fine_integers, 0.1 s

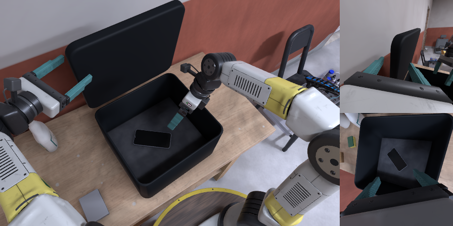R 496 -122 1147, 14 32 -94, 46 -86 -23, 110. L 672 133 1364, 51 -83 -21, -85 -45 -29, 82. Camera 168 159 1877, 42 -30 -86, -53 -84 4
49610,-12167,114719,-27611,-6397,-3010,10953,67188,13344,136398,16970,-13192,16247,8200

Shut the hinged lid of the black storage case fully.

46480,-16374,115215,-27407,-5165,-3177,10953,66617,10951,135423,16481,-14115,16615,6200
